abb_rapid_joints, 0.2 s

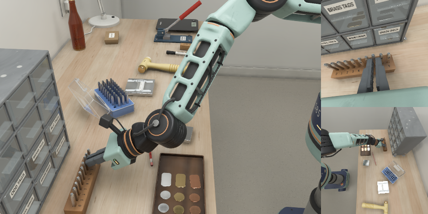R joints -5 75 36 73 -139 43 -59, 822 284 50, 86 2 -51, 3 -100 0, 5. Torso joints 224. Camera 588 807 597, 7 -82 -57, -100 -9 0
MoveAbsJ [-5.1,75.4,35.6,72.8,-138.6,43.3,-58.5], vmax, fine, tool0;
g_MoveTo 5.2;
Set_torso [223.9];

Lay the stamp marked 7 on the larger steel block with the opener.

MoveAbsJ [-4.9,73.3,35.7,74.0,-136.9,43.1,-59.5], vmax, fine, tool0;
g_MoveTo 0.0;
